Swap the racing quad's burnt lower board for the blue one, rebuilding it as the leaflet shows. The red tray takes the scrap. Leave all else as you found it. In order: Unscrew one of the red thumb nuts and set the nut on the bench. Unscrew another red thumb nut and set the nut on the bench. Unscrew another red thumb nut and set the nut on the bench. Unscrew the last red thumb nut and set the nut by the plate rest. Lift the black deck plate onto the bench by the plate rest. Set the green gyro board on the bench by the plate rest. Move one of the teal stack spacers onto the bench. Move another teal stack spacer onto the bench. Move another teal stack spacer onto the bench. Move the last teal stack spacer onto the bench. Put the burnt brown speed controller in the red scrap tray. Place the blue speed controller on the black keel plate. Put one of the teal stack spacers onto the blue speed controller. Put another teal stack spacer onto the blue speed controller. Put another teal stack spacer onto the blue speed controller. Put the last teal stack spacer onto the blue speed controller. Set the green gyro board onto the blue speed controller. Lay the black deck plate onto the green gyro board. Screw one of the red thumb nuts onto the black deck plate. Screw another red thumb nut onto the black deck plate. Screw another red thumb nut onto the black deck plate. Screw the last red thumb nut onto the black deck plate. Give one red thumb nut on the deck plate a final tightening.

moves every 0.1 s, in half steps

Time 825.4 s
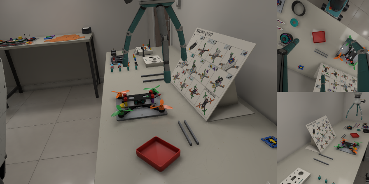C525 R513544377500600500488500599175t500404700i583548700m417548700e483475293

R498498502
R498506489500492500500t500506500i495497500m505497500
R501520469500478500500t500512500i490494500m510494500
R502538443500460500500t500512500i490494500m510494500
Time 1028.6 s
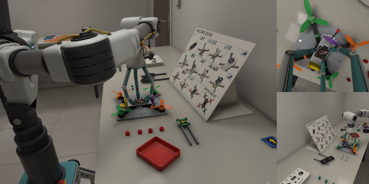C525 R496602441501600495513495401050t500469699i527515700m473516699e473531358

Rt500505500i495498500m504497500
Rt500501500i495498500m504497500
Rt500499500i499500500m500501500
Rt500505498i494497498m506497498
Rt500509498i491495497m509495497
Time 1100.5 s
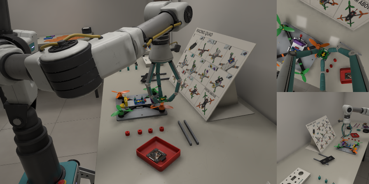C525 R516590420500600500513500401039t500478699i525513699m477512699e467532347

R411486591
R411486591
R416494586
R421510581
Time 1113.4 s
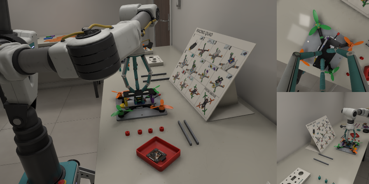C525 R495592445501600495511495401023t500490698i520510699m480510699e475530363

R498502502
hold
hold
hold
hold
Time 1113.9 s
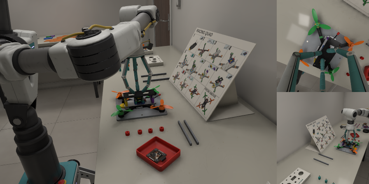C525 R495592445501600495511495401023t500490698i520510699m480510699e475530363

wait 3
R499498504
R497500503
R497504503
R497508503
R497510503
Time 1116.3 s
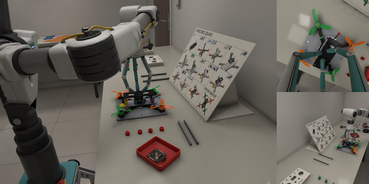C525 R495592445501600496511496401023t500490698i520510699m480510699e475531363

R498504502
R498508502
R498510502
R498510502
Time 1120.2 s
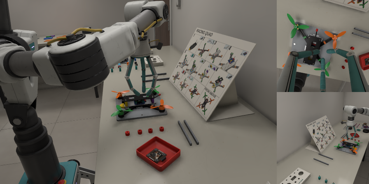C525 R502589429500600496484496401028t500481700i518511699m482510699e470531352

R540508392502556498500t500504499i497498499m504498499
R540510392502556498500t500508497i491495497m509495497e450510430
R540510392502556498500t500499500i501500500m499500500e451508436
R540512394502556498500t500496501i502501501m498501501e453510443
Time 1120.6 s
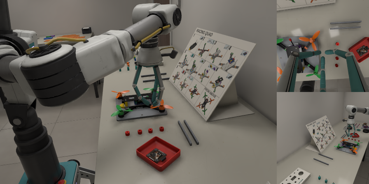C525 R509591410499600499452498412019t500484698i514508698m486508698e461532340

R536522401502556498500i503502502m496502502e456514449
R531536415500552498500i500500501
R521546441500540498500
R511548468500526498500
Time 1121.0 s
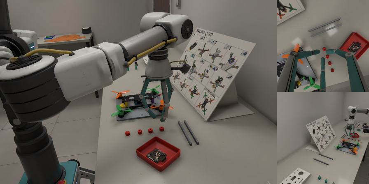C525 R514597396499600500429500429024t500482699i516509699m484509699e455535332

R504534491
hold
R497502503
hold
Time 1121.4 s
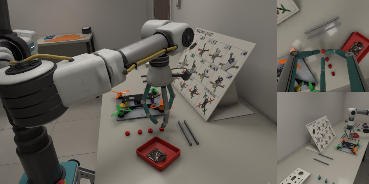C525 R515601396500600500427500432024t500482699i516509699m484509699e454537331

R498498502
hold
R498504502
R500516502
R500526500
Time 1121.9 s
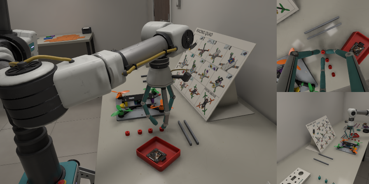C525 R515602396500600500427500432024t500482699i516509699m484509699e454537331

R500530500
R498522502
R498512502
hold
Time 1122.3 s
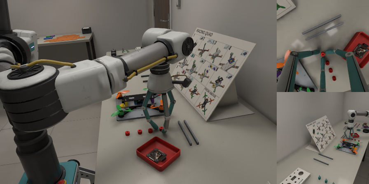C525 R515606395500600500427500432024t500482699i516509699m484509699e454539331

hold
hold
Rt500502500i498499500m502499500
Rt500504500i496498500m504498500
Rt500504500i496498500m504498500
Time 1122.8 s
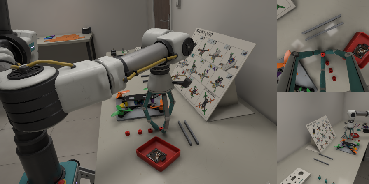C525 R515607395500600500427500432018t500485699i513508699m487508699e453539331

Rt500504500i496498500m504498500
Rt500504500i496498500m504498500
Rt500504500i496497500m504498500
Rt500501500i499499500m501499500
Rt500504498i494496497m506496497
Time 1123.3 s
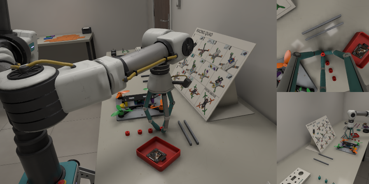C525 R515606395500600500427500432012t500488700i510506700m489506700e453539331

Rt500508497i489494495m511494495
Rm510494496
Ri491494496
hold
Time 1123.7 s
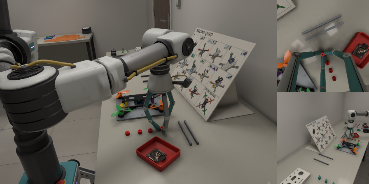C525 R515607395500600500427500432010t500488699i509506699m490506699e453539331

hold
R498476502
R497456503500490500500
R494434507500456498500
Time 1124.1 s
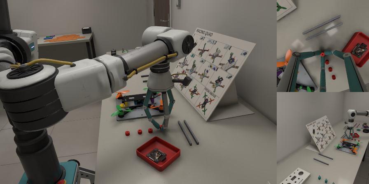C525 R515604395500600500428500431010t500488699i509506699m490506699e454538331

R489428514498414500500
R478436528498386500500
R464450543498374500500e507482508
R454466553498372500500e507486508
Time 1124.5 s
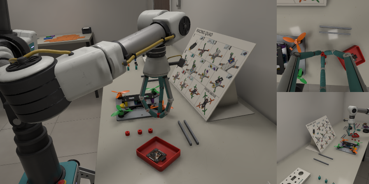C525 R512593399500600500477500403010t500488699i509506699m490506699e455535333

R448478558500370500500e512492513
R448486562500370502500e515498516
R447488564500370502500
R447488564500370502500i492493496m508494496
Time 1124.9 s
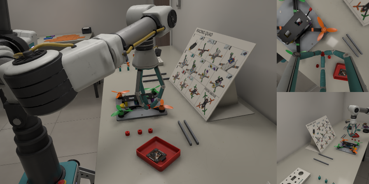C525 R504591409500600500551500414010t500488699i509506699m490506699e457533335

R445488564498372500500
R447490564500372500500
R448490562500372500500e521500525
R448490562500370502500e523496527
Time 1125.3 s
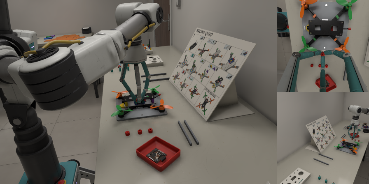C525 R495589420501600500596499473010t500488699i509505699m490505699e461533340

R448490562500370502500
R447494564500370502500
R448500562500376500500
R456514550500400500500
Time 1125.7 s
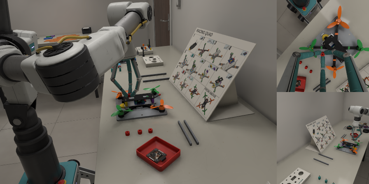C525 R486588430500600500588500547010t500488699i509505699m490505699e466533346

R470524536500430500500
R481522520500462500500
R492512508500482500500
R495502503
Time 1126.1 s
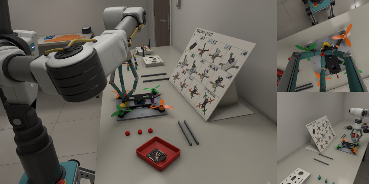C525 R482592435500600500569500572010t500488699i509505699m490505699e468535349

hold
hold
R498500502500496500500
R498502502500488500500
R500504502500486500500
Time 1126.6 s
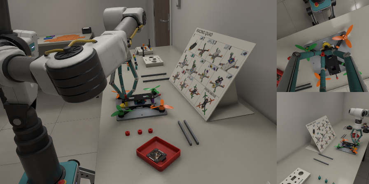C525 R482592435500600500567500575010t500488699i509505699m490505699e468536349

R500506502
R498508502498496500500t500508497i493494497m507494497e497500495
R498510502
R498508502
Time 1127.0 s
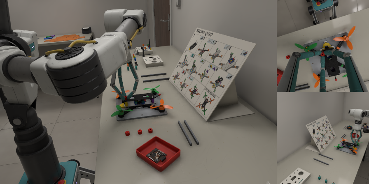C525 R482594435500600500563500577010t500488699i509505699m490505699e468536349

R498508502
R498508502
hold
R498498502
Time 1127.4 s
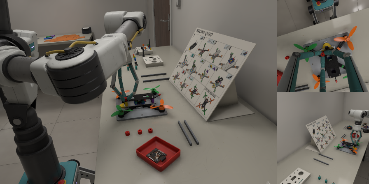C525 R482595435500600500563500577010t500488699i509505699m490505699e468536349

hold
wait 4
R498498502500508500500
R498498502500548500500t500509497i492493497m508494497
R500498502500596500500
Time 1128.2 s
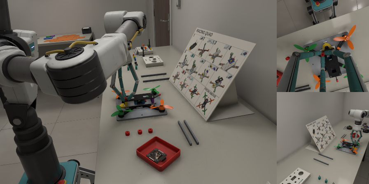C525 R482595435500600500569500572010t500488699i509505699m490505699e468536349

R500498502500632500500
R498498502500646498500e495494493
R498498500500650498500
R498498500500652498500
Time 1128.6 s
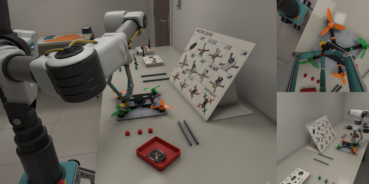C525 R483595435500600499600500501010t500488699i510505699m490505699e468535349

R498498500502652500500e492494488
R498498500502652500500i490494496m508493497
R498498500500652498500
R498500502500650498500
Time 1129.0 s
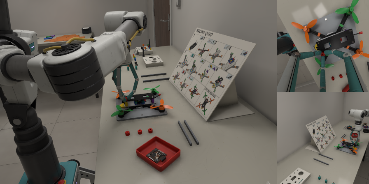C525 R482595434500600500563500422010t500488699i510505699m490505699e467534348

R498498502500650498500e497492497
R496498501500652500500
R496498501500652500500
R496498501500652500500e495492493
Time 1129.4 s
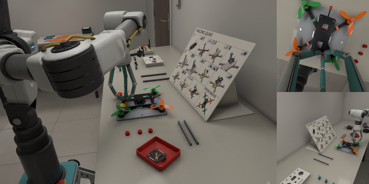C525 R482595434500600500479500402010t500488699i510505699m490505699e467533348

R496498501500650498500
R496498501500650498500
R497500503500652500500e497494495
R497498503502652500500
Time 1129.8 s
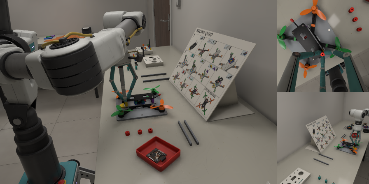C525 R482595434500600500411500454010t500488699i509505699m490505699e467531348

R497498503502652500500
R498498502500650500500e495492493
R498498502500650500500
R497498503500652500500
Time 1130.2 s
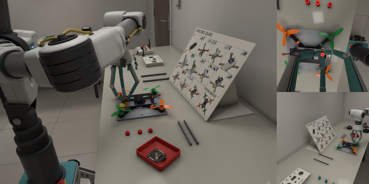C525 R482595435500600500408500540010t500488699i509505699m490505699e467529348

R497500503500652500500e497488497
R499498504500644500500
R500498502500602500500
R498498502500554500500
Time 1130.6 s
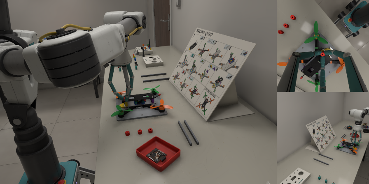C525 R482595435500600500467500594010t500488699i509505699m490505699e467527348

hold
R498498502
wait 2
Rt500504498i496497498m504497498
Rt500499500i499500500m500500501
Ri501500500m499500500
Rt500499500i501501500m499501500
Rt500498500i502501500m498501499
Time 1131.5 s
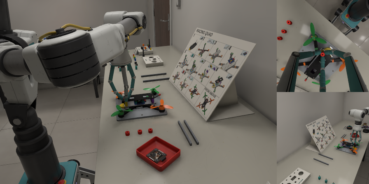C525 R482595435500600500474500597014t500486699i511506699m488506699e466527348

Rt500497500i502501500
Rt500498500i503501500m497501500
Ri503501500m498501500
R498498502500474500500i502501500
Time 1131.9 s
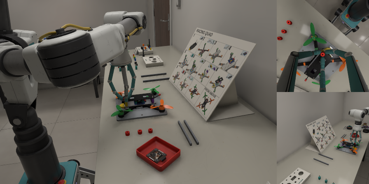C525 R482595435500600500474500596019t500484699i514508699m486508699e466527348

R498498502500428500500t500499500m499501500
R498498502500384500500
R498498500498360500500e499510496
R498498500498350500500
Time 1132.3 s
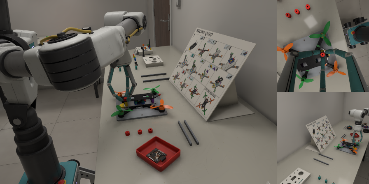C525 R482595434500600500421500561021t500483699i515508699m485508699e467529348

R498498502498348500500
R498498502500348500500
R500498502500350500500t500500501e499512496
R500498502500350500500
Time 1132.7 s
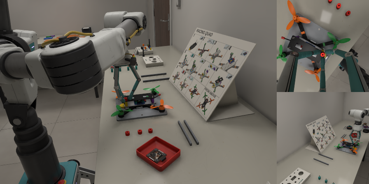C525 R482595434500600500403500477021t500483699i515508699m485508699e467531348

R498496502500348500500
R498498502500348500500
R498498502500348500500e497508495
R498498502500350500500
